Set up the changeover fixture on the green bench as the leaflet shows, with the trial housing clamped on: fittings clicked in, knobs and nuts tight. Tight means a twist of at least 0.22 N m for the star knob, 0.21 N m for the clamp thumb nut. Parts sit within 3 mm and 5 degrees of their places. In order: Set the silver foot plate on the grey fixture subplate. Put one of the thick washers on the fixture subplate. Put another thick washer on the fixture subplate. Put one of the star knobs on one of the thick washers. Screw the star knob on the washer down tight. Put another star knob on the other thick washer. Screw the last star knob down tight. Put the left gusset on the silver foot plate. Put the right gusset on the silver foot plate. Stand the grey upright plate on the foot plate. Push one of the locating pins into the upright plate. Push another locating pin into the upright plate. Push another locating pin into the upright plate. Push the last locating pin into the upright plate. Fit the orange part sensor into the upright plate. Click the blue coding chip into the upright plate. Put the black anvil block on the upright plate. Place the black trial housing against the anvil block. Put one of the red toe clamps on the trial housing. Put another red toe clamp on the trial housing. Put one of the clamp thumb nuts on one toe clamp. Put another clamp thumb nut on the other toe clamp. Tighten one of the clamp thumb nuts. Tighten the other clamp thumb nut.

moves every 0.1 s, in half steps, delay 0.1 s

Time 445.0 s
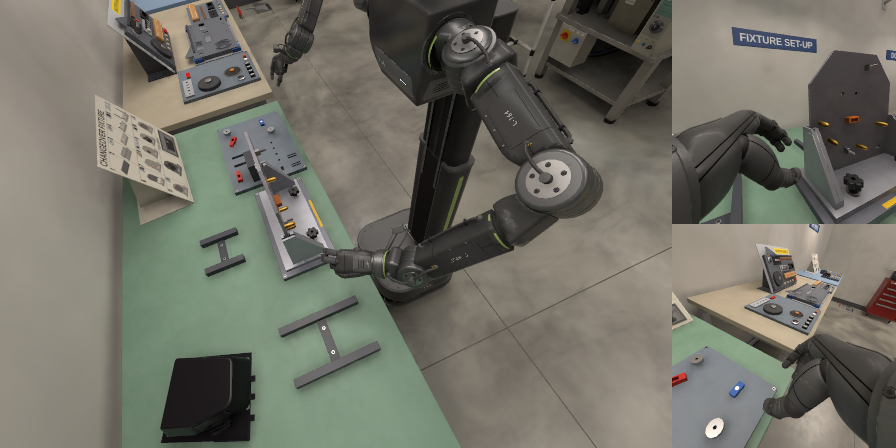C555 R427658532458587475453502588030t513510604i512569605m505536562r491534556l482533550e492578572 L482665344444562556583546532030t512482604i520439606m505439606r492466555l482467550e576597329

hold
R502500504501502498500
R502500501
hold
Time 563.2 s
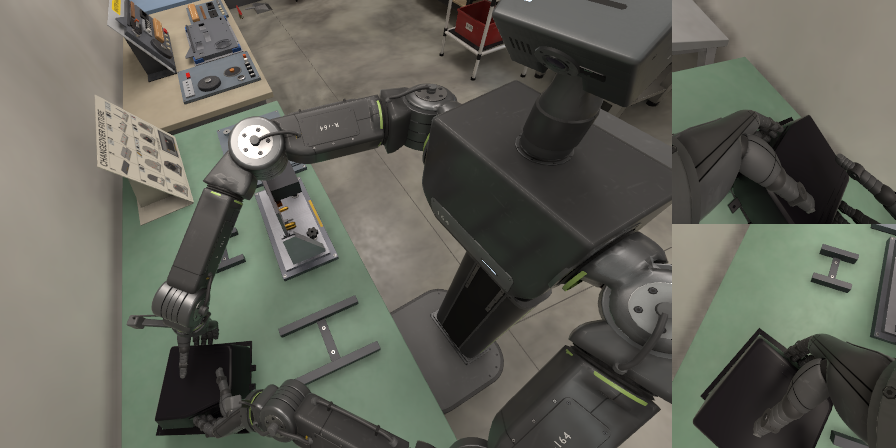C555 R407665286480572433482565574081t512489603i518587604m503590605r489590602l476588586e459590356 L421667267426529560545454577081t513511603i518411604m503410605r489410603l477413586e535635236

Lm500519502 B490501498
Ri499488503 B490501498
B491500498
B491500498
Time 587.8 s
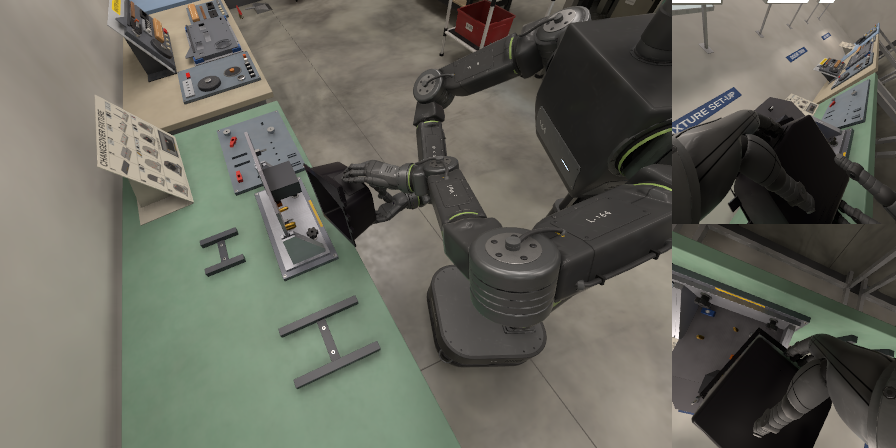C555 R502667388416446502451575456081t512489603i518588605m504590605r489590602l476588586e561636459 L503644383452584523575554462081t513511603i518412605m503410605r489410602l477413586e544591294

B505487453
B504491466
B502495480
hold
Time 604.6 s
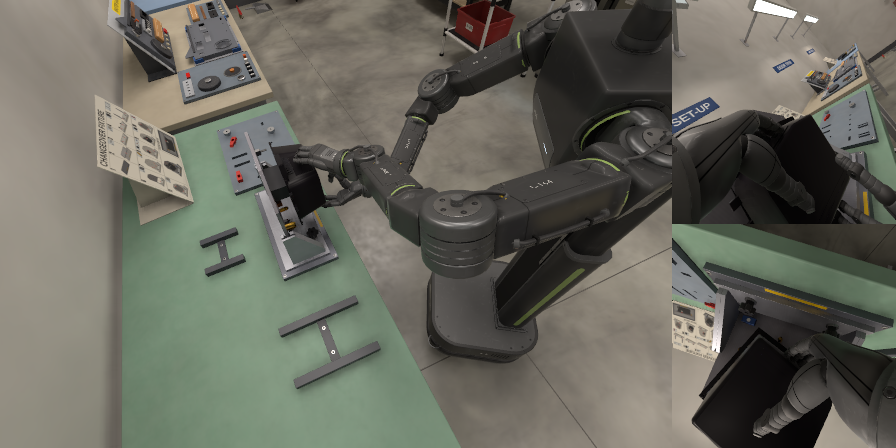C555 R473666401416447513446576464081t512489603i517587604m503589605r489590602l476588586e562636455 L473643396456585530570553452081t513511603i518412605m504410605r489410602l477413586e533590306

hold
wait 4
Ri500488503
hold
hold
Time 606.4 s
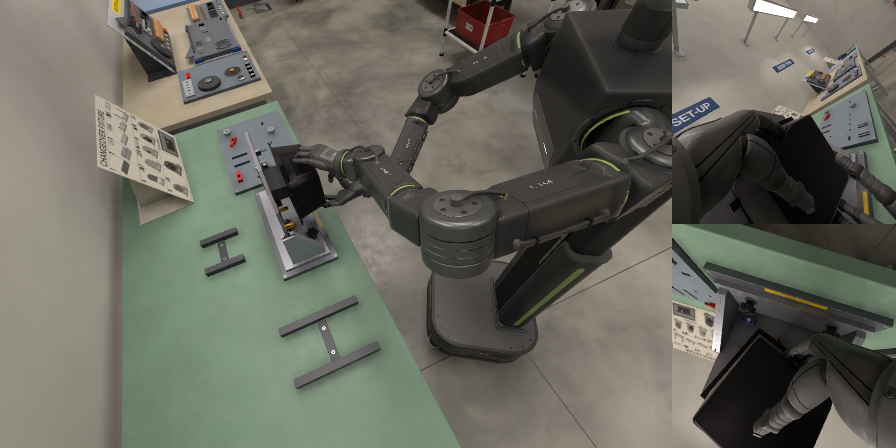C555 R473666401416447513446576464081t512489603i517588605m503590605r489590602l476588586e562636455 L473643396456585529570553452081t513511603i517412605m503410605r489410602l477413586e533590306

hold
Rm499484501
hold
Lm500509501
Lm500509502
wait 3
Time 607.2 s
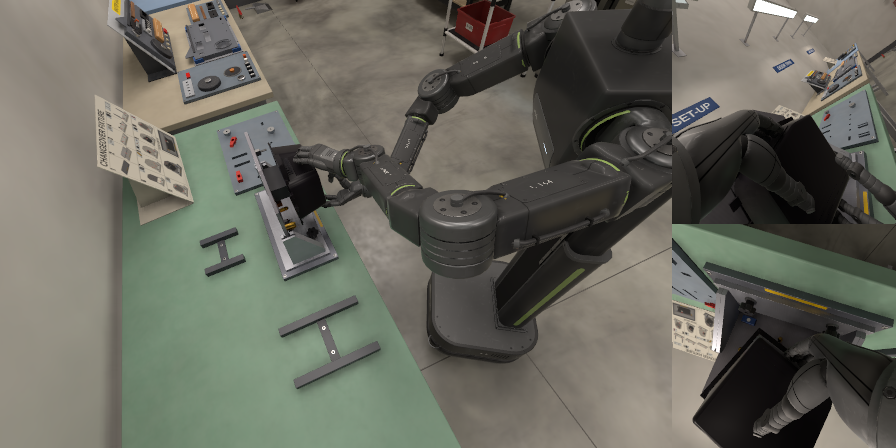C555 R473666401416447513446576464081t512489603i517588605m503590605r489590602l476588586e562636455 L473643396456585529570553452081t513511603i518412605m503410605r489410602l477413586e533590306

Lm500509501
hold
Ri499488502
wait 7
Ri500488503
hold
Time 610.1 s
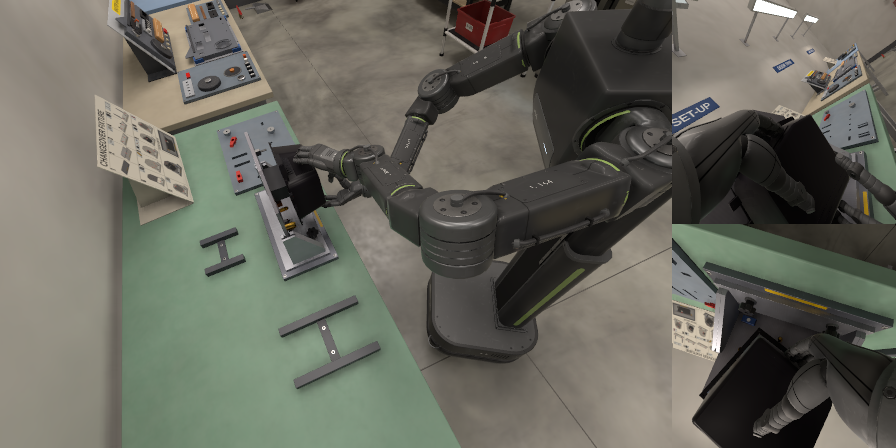C555 R473666401416447513446576464081t512489603i517588604m503590605r489590602l476588586e562636455 L473643396456585529570553452081t513511603i518412605m503410605r489410602l477413586e533590306

hold
hold
hold
Rm499484501
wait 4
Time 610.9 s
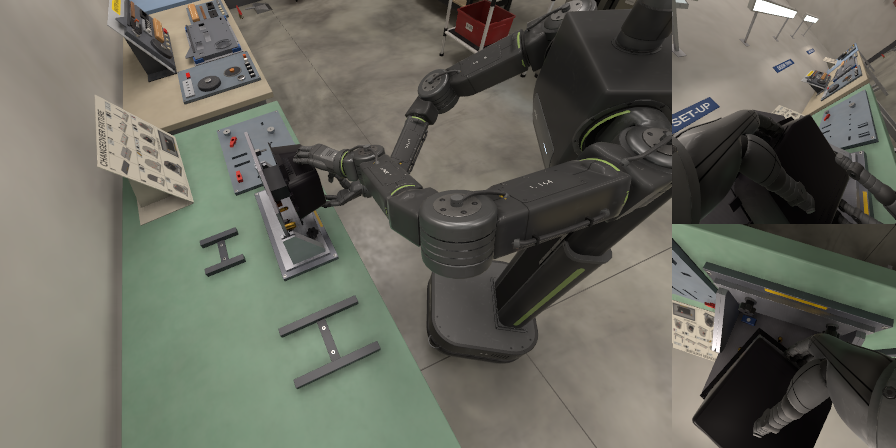C555 R473666401416447513446576464081t512489603i518588605m503590605r489590602l476588586e562636455 L473643396456585529570553452081t513511603i518412605m503410605r489410602l477413586e533590306

hold
hold
Rm500485501
hold
hold
Rm499485501
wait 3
Rm498485501
Ri498488502
hold
hold
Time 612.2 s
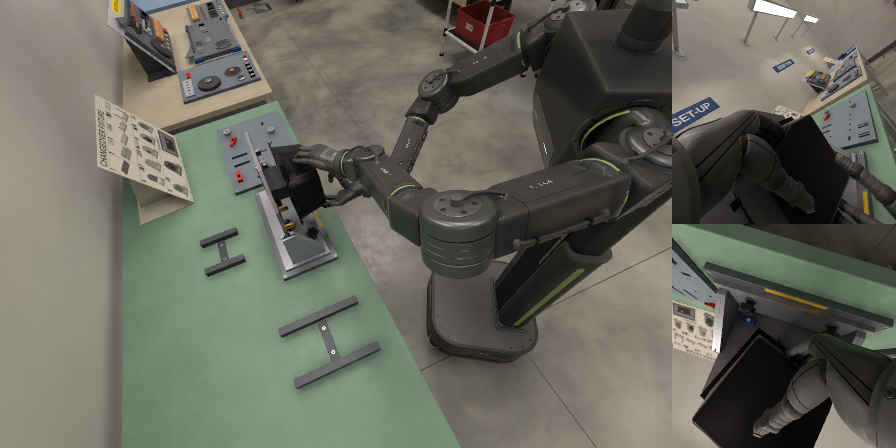C555 R473666401416447513446576464081t512489603i518588605m504590605r489590602l476588586e562636455 L473643396456585529570553452081t513511603i518412605m503410605r489410602l477413586e533590306

Ri499488503
Rm499485502
hold
hold
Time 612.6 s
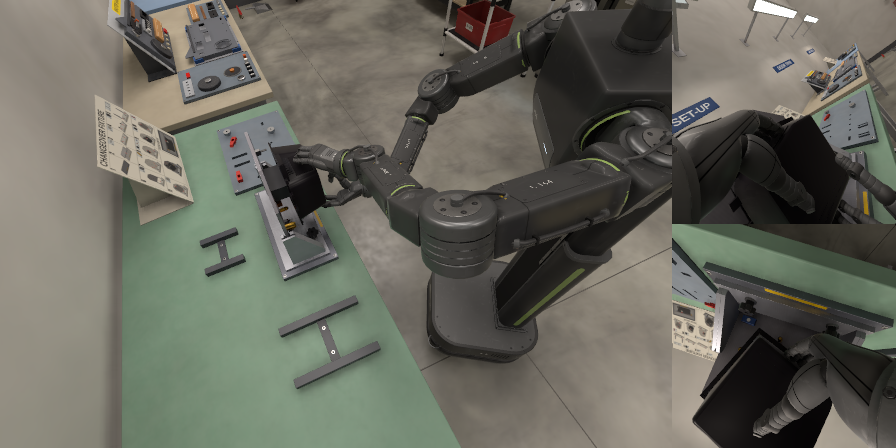C555 R473666401416447513446576464081t512489603i517588604m503590605r489590602l476588586e562636455 L473643396456585529570553452081t513511603i518412605m503410605r489410602l477413586e533590306

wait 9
R497490500 L500512497
R492490497 L496512495
R489490495497500505500 L493512493
R489490495m499484501 L491512491495500497500m499509501
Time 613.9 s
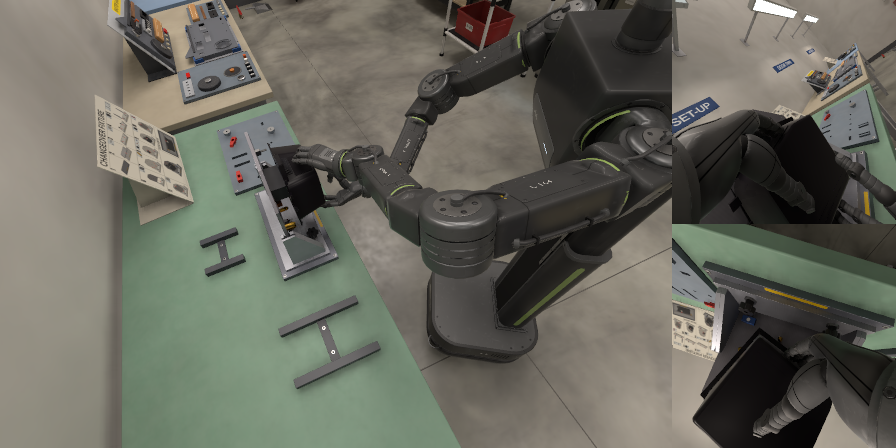C555 R472666401416447513446576464081t512489603i517588604m503590605r489590602l476588586e562636454 L472643396456585529570553452081t513511603i518412605m503410605r489410602l477413586e533590306

R488492496497500505500 L490512490i499512502
R488490496 L489512492
R486490495 L489512492
R486490495 L489512492i499512503
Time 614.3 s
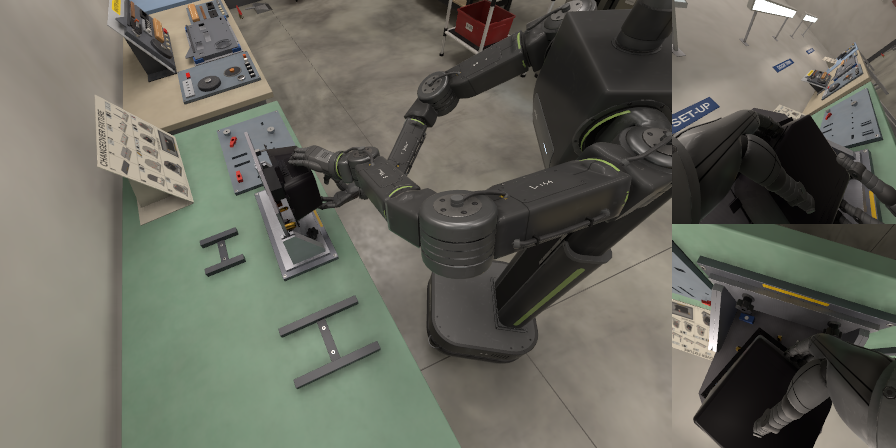C555 R470666400417446513446575463081t512489603i517588605m503590605r489590602l476588586e561637452 L470643394456585529570553451081t513511603i517412604m503410605r489410602l477413586e533590306

R485490497 L487512491
R485490497 L484512491
R483490496 L483512490m500509502e495494514
R482490494 L479512488
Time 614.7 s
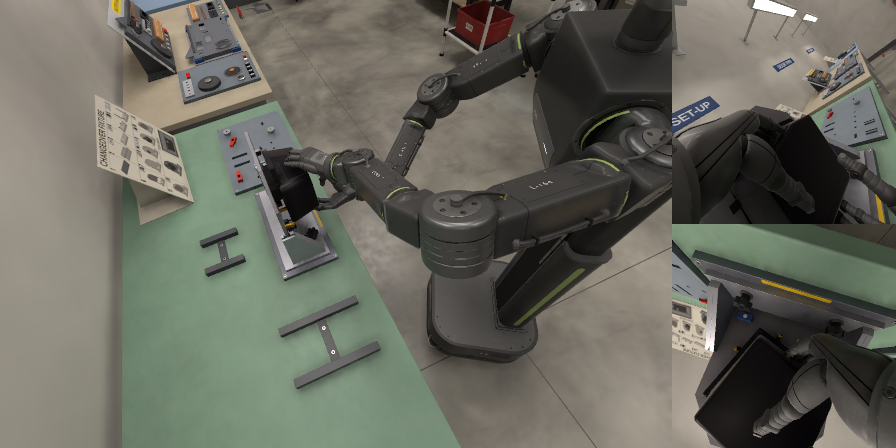C555 R468666399417446513446575463081t512489603i518587605m503589605r489590602l476588586e560636450 L467643393456585529570553451081t513511603i517412604m503410605r489410602l477413586e533590306

R479490495 L479512488m501509502
R479490492m499485502 L480512486i500513503
R479490492 L487512491
R480490493 L495512494m500510501
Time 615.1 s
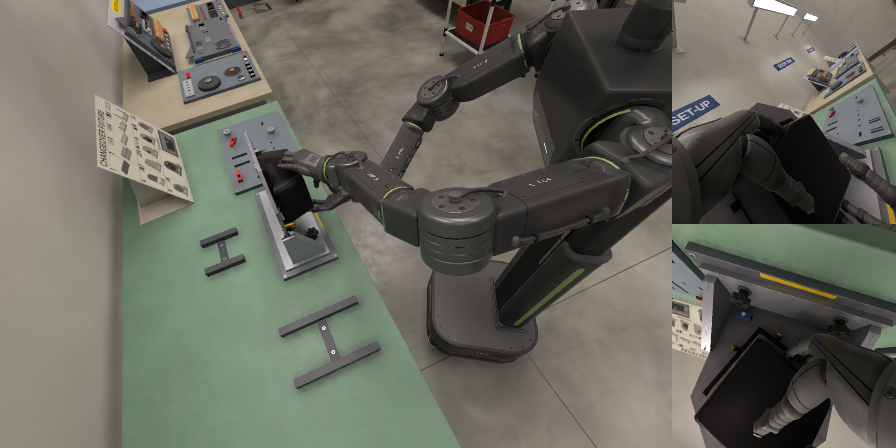C555 R464666397417446513445575463081t512489603i518587605m503589605r489590602l476588586e560636446 L463643392456585529570552451081t513511603i518412604m504410605r489410602l477413586e533589307

hold
R492490501
hold
Rm499487501 Li498512502m499509501
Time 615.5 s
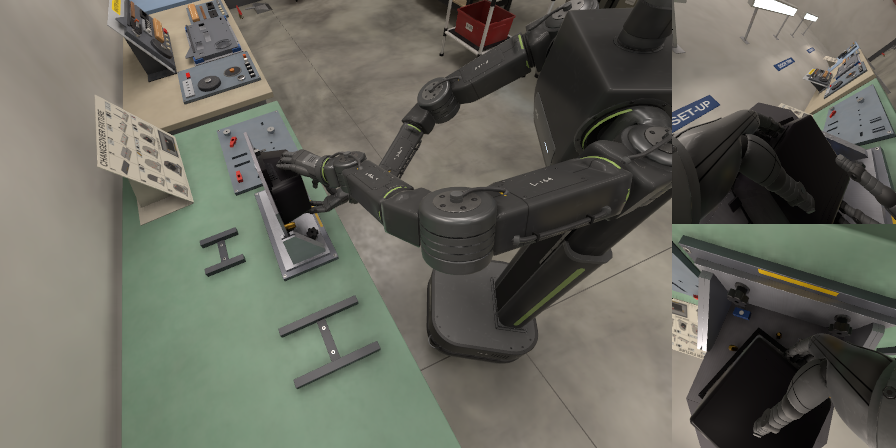C555 R463666396416447513446575463081t512489603i518587605m504588605r489590602l476588586e559636443 L463643392456585529570553451081t513511603i519413605m504411605r489410602l477413586e533589307

hold
Lm498508501
Rm499488502 Li498511502
hold
Rm499489502
hold
Rm499489502 Li498512502
hold
Rm499490502
Li498511503
Lm498507502
Rm499490501
Rm499491501
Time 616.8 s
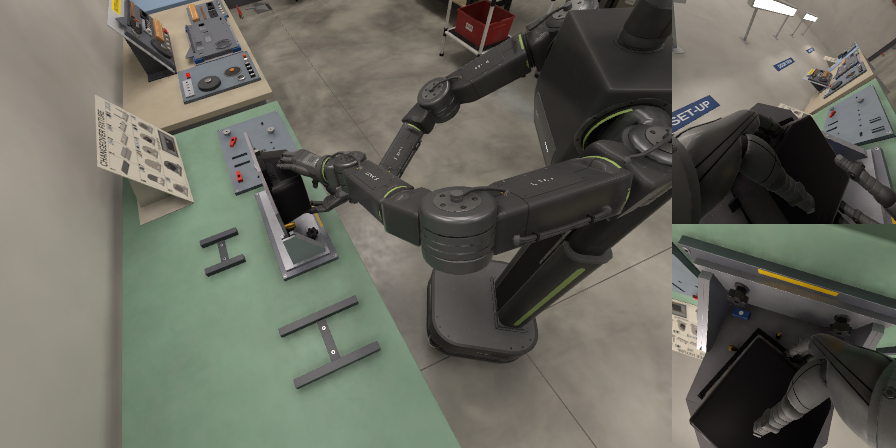C555 R463666396416447513446576463081t512489603i518586605m503589606r489590602l476588586e559635443 L463643392456585529570553451081t513511603i517413605m503410605r489410602l477413586e532589307

hold
hold
Lm499507501
hold
Rm498492501
hold
hold
hold
Rm499493502
hold
hold
Li499512502m500507500
hold
hold
Rm499493501
hold
Rm499494501 Lm499506502
hold
hold
hold
hold
hold
hold
Rm499495502
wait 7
Rm499495501
hold
hold
hold
Li498512503
hold
hold
hold
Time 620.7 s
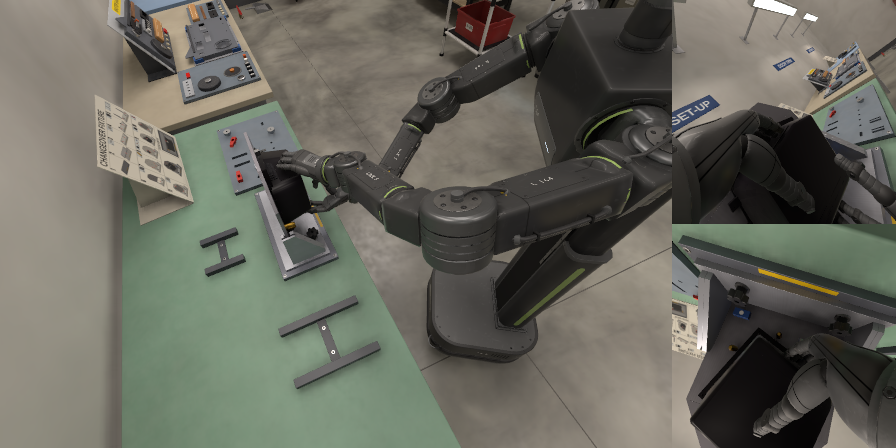C555 R463666396416447513446575463081t512489603i518587605m503590605r489590602l476588586e559635443 L463643392456585529570552451081t513511603i518412605m503410605r489410602l477413586e532589307

hold
Rm499495500
hold
hold
Lm499507501
hold
Rm500495501
Rm500495502
hold
hold
Ri498488502
hold
hold
Rm499495502
hold
hold
hold
hold
Rm499494501
Lm499506501
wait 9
Li499512502
hold
hold
hold
Li499512503
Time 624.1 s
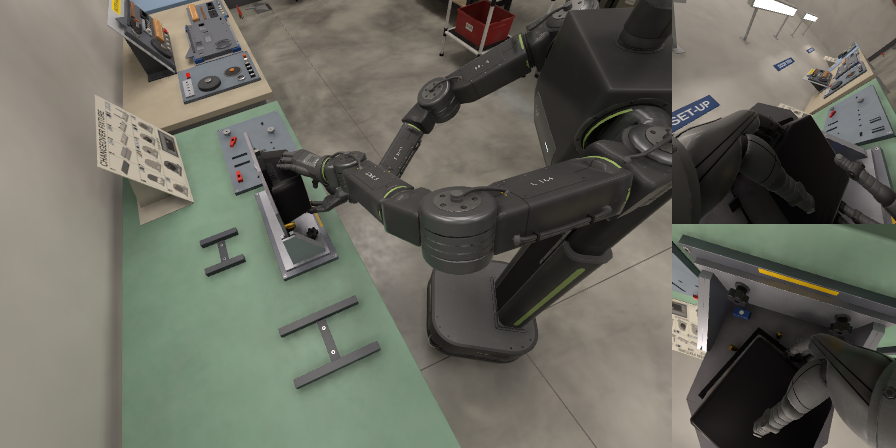C555 R463666396416447513446575463081t512489603i518587604m503590605r489590602l476588586e559635443 L463643392456585529570552451081t513511603i518412604m503410605r489410602l477413586e532589307

Lm500506501
Rm499494501
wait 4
Li498512502
Ri499488503 Lm499506501
hold
Lm499506502
Li498512503
Lm499506502
hold
hold
hold
Lm499506501
Rm499494502
hold
Lm498506500
hold
hold
Lm499506501
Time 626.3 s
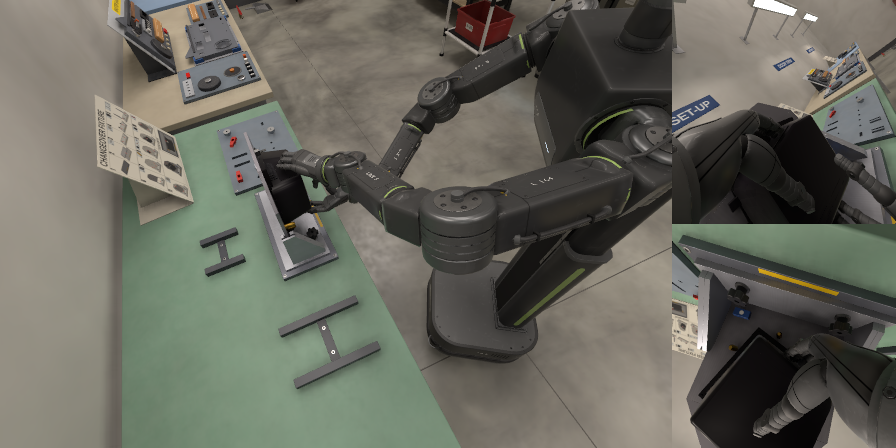C555 R463666397416447513446575463081t512489603i518587604m503590605r489590602l476588586e559635443 L463643392456585529570552451081t513511603i518412605m503411605r489410602l477413586e532589307

hold
hold
Rm499494501 Lm500506501
hold
hold
hold
hold
Ri498488502
hold
Lm500505502
hold
hold
hold
Lm500506501
hold
hold
hold
hold
Ri499488503
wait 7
Lm500506500
hold
hold
Rm500494501
R494492501 L499514494m499505501
R496494499 L499516494
R496498499m499494502 L500518493
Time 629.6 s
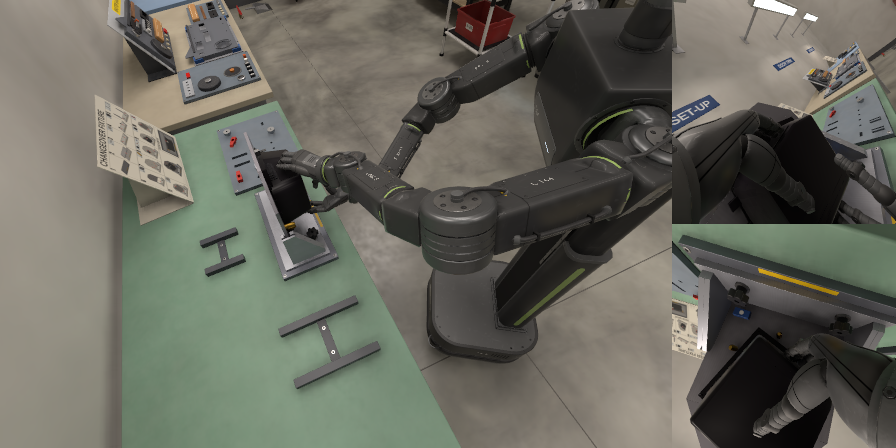C555 R463666396416447513446575463081t512489603i518587605m504590605r489590602l476588586e559635443 L463643392456585529570552451081t513511603i518412605m504411605r489410602l477413586e532589307

R494500498 L499518492
R495502497 Lm500506502
R495502497i498489502 L497512493
R498502496m499496501 L499508494
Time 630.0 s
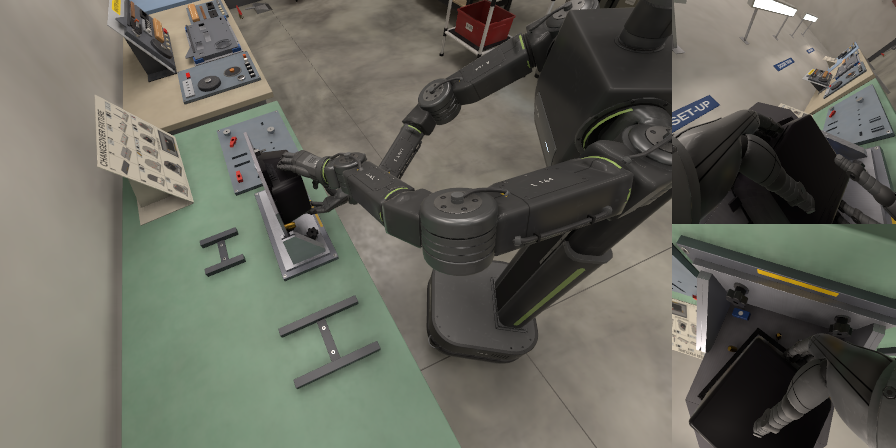C555 R463666396417446513446575463081t512489603i518585605m504588606r489590602l476588586e559636441 L463643391456585529569553451081t513511603i518412605m503410605r489410602l477413586e533590307

R498502496 L499504494
R499504494m499498500 L499502494m499505501
R499504494m499499500 L501498496
R503508495 L502492497m499503500
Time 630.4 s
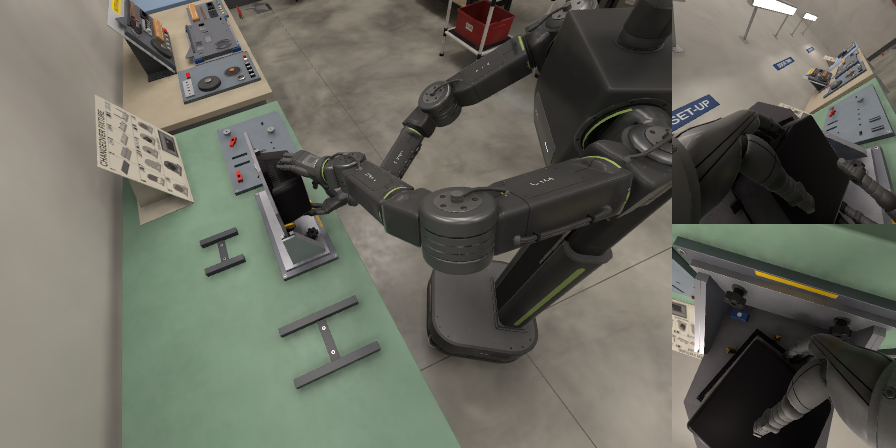C555 R462668396417446514445575463081t513489603i518583606m503586606r489590602l476588586e560636440 L463643391457585529570552451081t513511603i518415605m504413606r489410602l477413586e533589307

R509514494m500501499 L506486499i498508501m499501500
R516520494m500502499e515520489 L513478502m500498500
R527524497m501503499e522530496 L524474507m501496499
R539524503i500501500m501503500e527534514 L535472513i501494499m501496499
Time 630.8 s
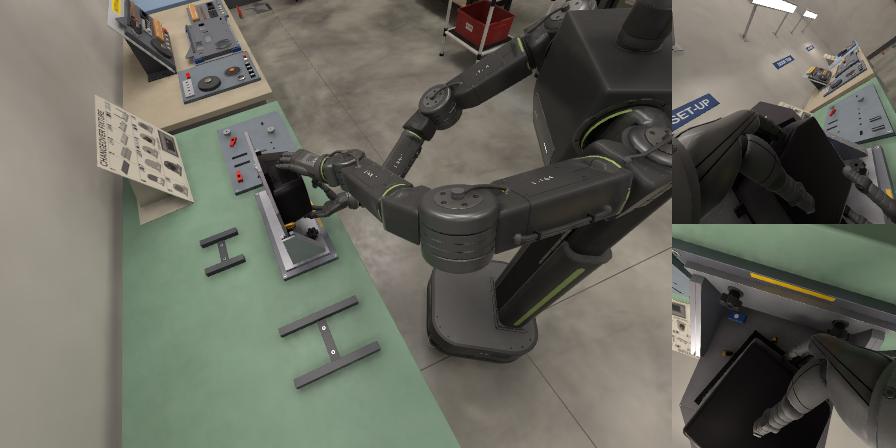C555 R463670395418445514444574463080t513489603i516578607m503587605r489590602l476588586e560638438 L463642391457586528571551451079t513511603i516423607m503415606r489410602l477413586e533587307

R551520511i501510498e526528533 L548478519i502489498
R561514521i501512497 L557482526i502489498
R572510527i501510498 L568488531i501493498
R577506530i501505499 L573492532e499488509
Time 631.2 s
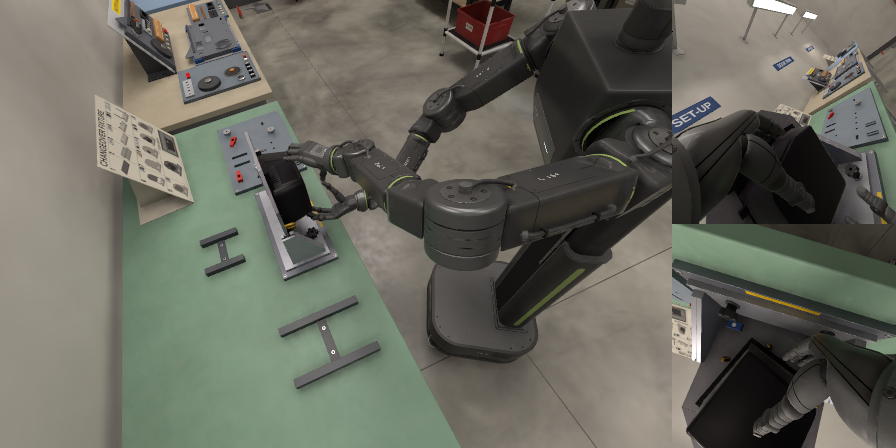C555 R470673396417445514444574463081t513489603i517584605m504590605r489590602l476588586e565643443 L469638393457586528571551451081t513511603i517414605m504411605r489410602l477413586e533584306

R572504529 L570494530
R557502523 L554496524
R537500514 L532498513
L515498506
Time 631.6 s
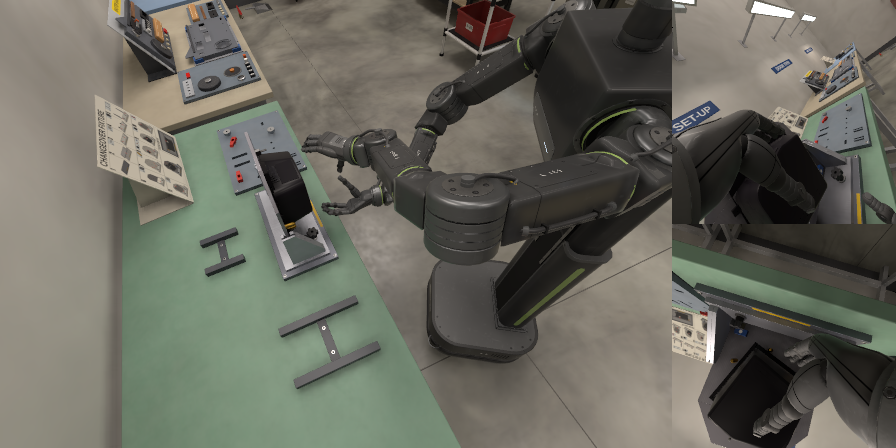C555 R481674400417446514445574462081t513489603i518589604m504590605r489590602l476588586e569646454 L480637398457586528571551451081t513511603i517414605m504411605r489410602l477413586e533582307

hold
hold
hold
hold
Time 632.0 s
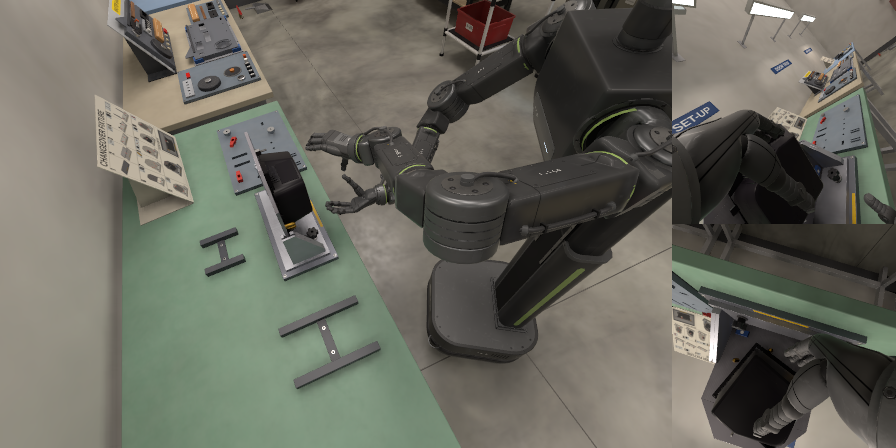C555 R483674401418445514444574463081t512489603i518589604m504590605r489590602l476588586e570646455 L482637399458586528571551451081t513511603i517414605m504411605r489410602l477413586e533582307

hold
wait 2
Le499532492
L503500502e499566484
Le500588476
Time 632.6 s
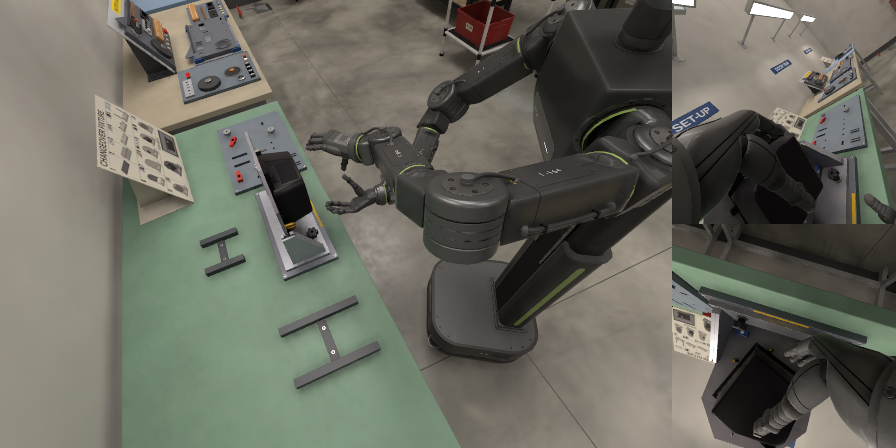C555 R483674401418445514444574463081t512489603i518589604m504590605r489590602l476588586e570646455 L482637399458586528571551451081t513511603i517414605m504411605r489410602l477413586e533583307

Le507602476
Le511604481
R502498501 L501498498e514606490
Le518606496
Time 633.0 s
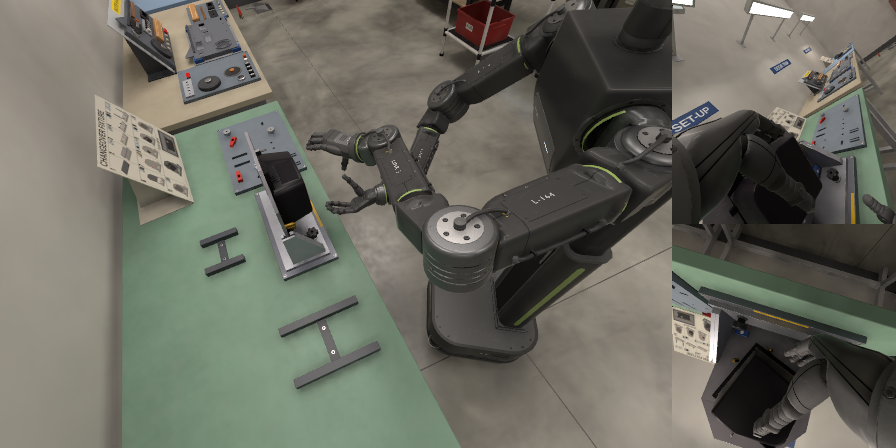C555 R483674401418445514444574463081t512489603i518589604m504590605r489590602l476588586e570646455 L482637399458587527571550451081t513511603i517414605m504411605r489410602l477413586e534598303

Le522608503
R504498505496500502500 L505504489503498500500e526592499
R505496513489504502500 L510512473507498497500e529564479
R506496526480510503500 L520524448513500495500
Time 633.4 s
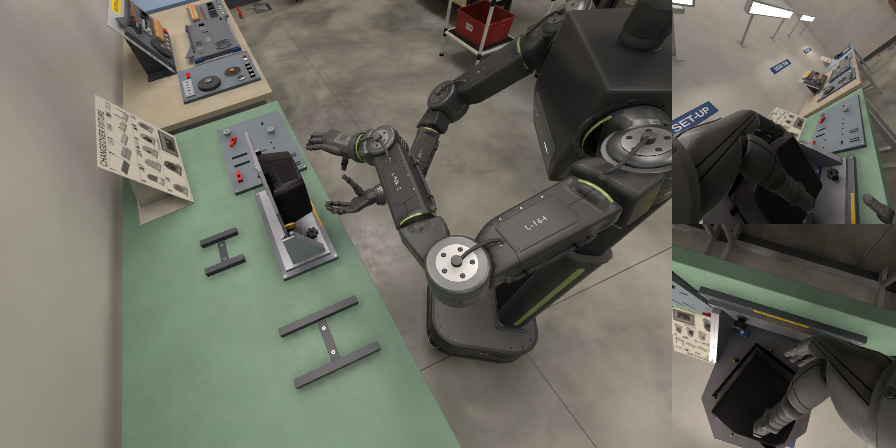C555 R483674401418445514444574462081t512489603i518589604m504590605r489590602l476588586e570646455 L482637399458587528571550451081t513511603i517414605m504411605r489410602l477413586e537615302

R508494537470516504500 L530536420520500492500
R511490547464520506500 L536548401525500489500
R512490553460522508500 L540554389526500487500
R511490557458524507500 L541556384528500485500
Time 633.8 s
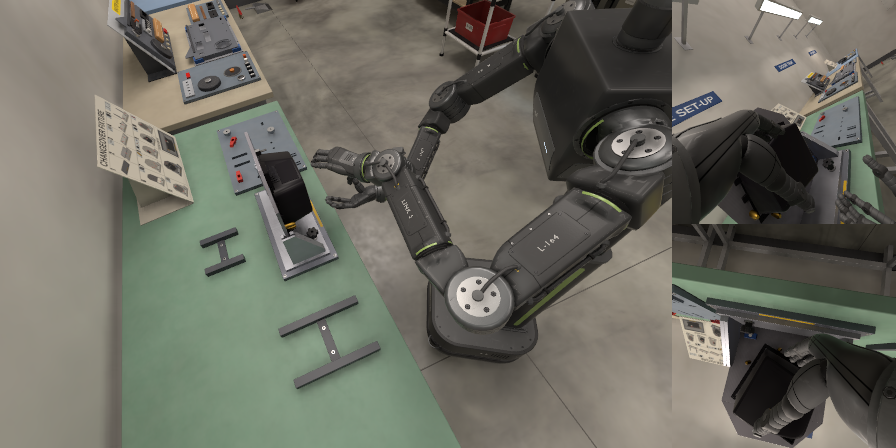C555 R484674407420447528440567456081t512489603i518589604m504590605r489590602l476588586e572648456 L486642388462585536574552456081t513511603i517414605m504411605r489410602l477413586e546621291

R511490557457524506500 L542556382528500485500
R511490557457524506500 L541556384528502485500
R511490557455524508500 L542556385528502485500
R510492559457524509500 L542556385528502485500
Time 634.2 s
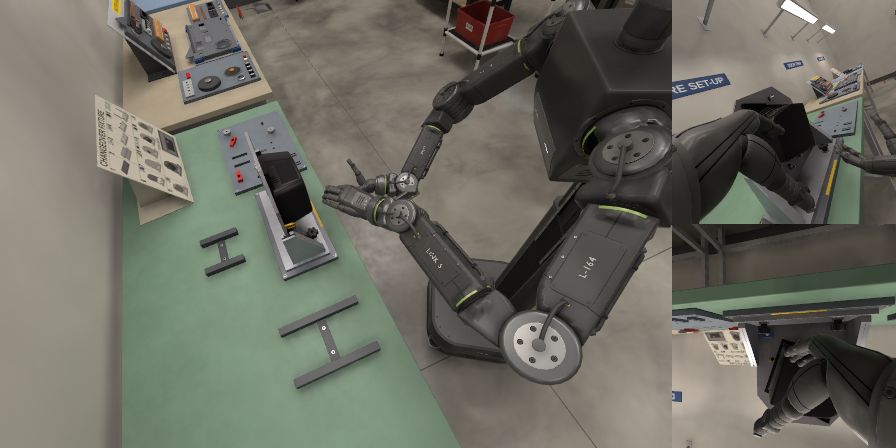C555 R485672417427454551432553450081t512489603i518589604m504590605r489590602l476588586e575650458 L492651369468581549578552465081t513511603i517414605m504411605r489410602l477413586e563621274

R510492559458524507500e523516502 L542558385528500485500
R511492557458524507500e530522499 L542558385528500485500
R510494559458524507500e535526495 L543560384528500485500
R510494559458524507500e535528493 L543560384526500484500
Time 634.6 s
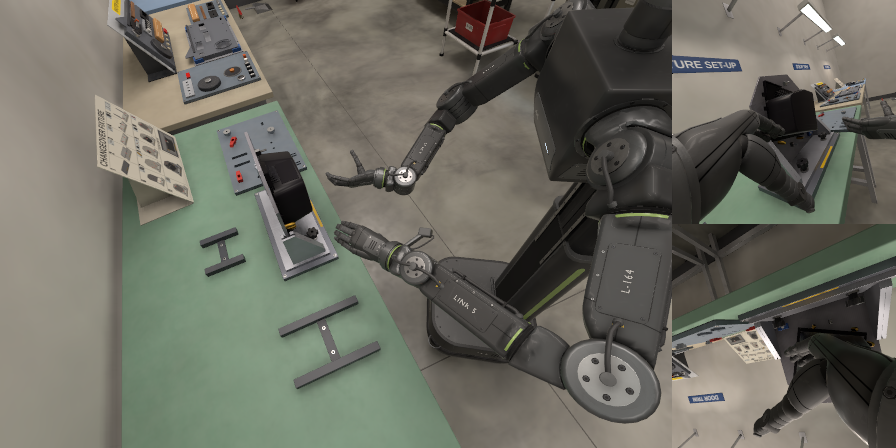C555 R487672427437466570423538449081t512489603i518589604m504590605r489590602l476588586e579652460 L499660350475574562582551473081t513511603i517414605m504411605r489410602l477413586e579620265

R510494559458524507500e536528491 L542558382526500484500
R510494559458524507500 L537552396524500487500
R510496559455524508500 L529540418520500489500
R509496560457524509500e525516493 L519526445513498495500
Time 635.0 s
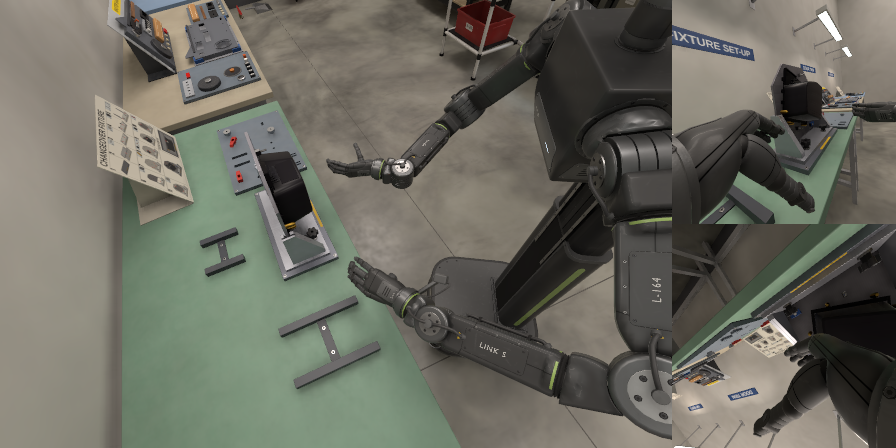C555 R489671437449483584415523452081t512489603i518589604m504590605r489590602l476588586e585656459 L506670331482566573586547479081t513511603i517414605m504411605r489410602l477413586e593622262

R510496561458524507500e525516493 L510514473
R509494563458524507500
R510492561457524506500 L504500498501500498500
R510494561457524506500e519512491
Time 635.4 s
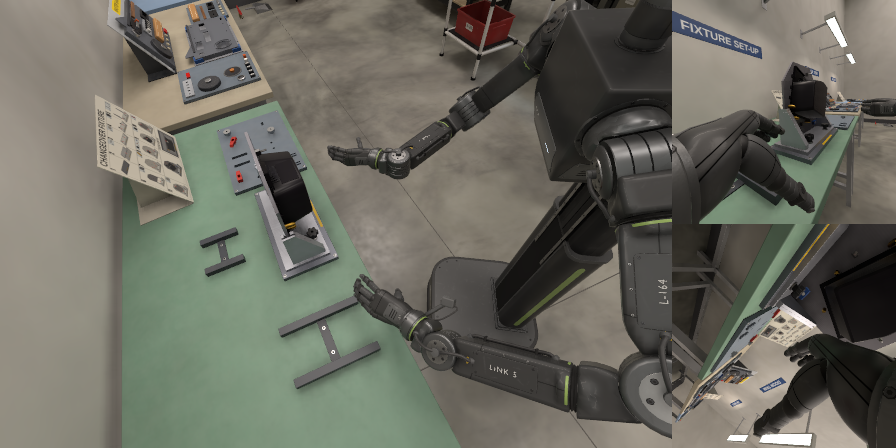C555 R490671447461504592408508461081t512489603i518589604m504590605r489590602l476588586e589659459 L508673324483562577587546483081t513511603i517414605m504411605r489410602l477413586e596623262

R510494561458524507500e518514488
R510494561458524507500
R510492561458524507500
R509494563458524507500
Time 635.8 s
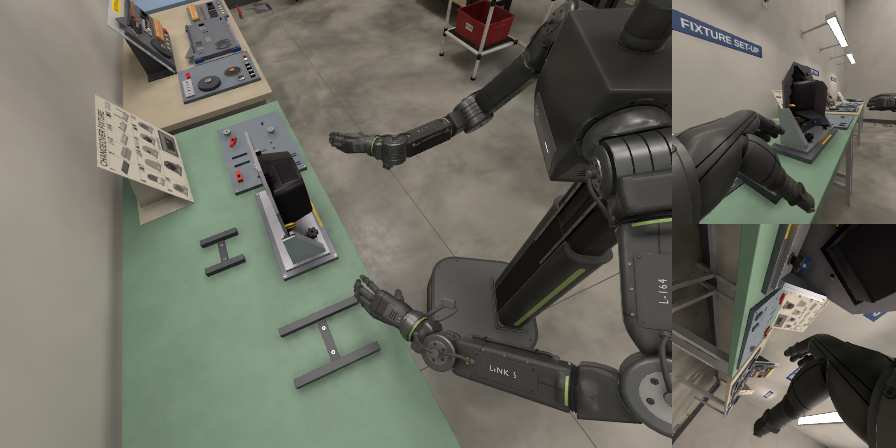C555 R492671457473526593404497473081t512489603i518589604m504590605r489590602l476588586e592661458 L508673324483562577587545483081t513511603i517414605m504411605r489410602l477413586e596623262

R511494564458524507500
R511494564458524507500
R511494564458524507500
R511494564458524507500 L503498502
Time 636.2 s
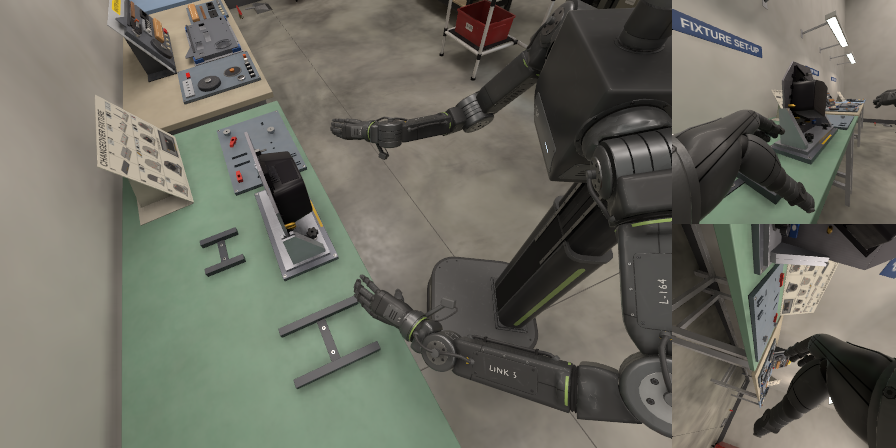C555 R493671467484547587401488489081t512489603i518589604m504590605r489590602l476588586e593661459 L508673324483562577587545483081t513511603i517414605m504411605r489410602l477413586e596623262

R511494564457524506500
R510494566457524506500
R510494566458522507500
R510496566458522507500
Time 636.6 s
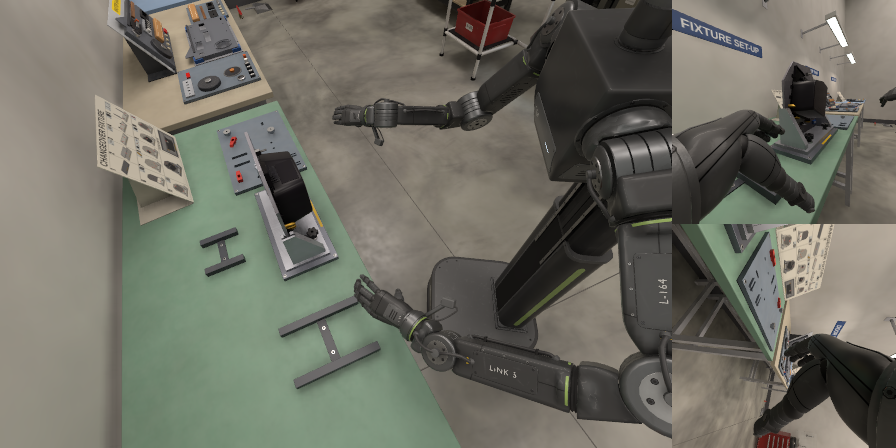C555 R495671477494567574401484506081t512489603i518589604m504590605r489590602l476588586e592660460 L508673324483562577587545483081t513511603i517414605m504411605r489410602l477413586e596623262

R512498565457524509500
R512500565457524509500
R511504567457524506500
R511506567457524506500
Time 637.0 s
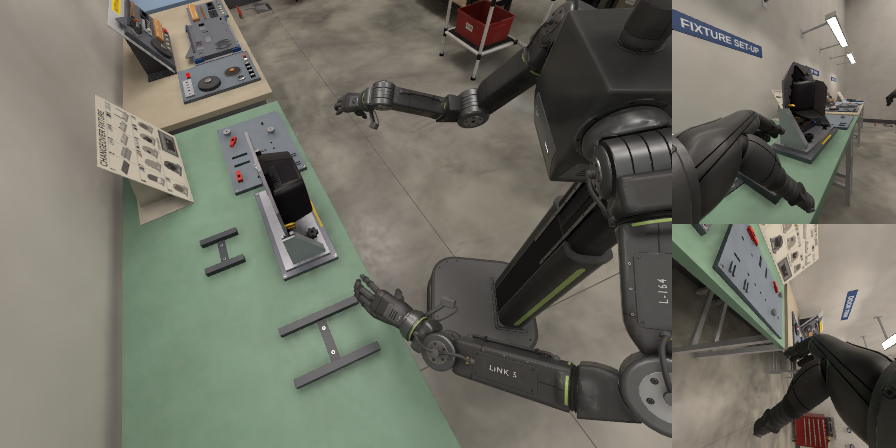C555 R497672487499583556404484523081t512489603i518589604m504590605r489590602l476588586e592659462 L508673324483562577587545483081t513511603i517414605m504411605r489410602l477413586e596623262

R511508567458524507500
R513510568458524507500
R513512568458524507500
R514514566458524507500e489478529
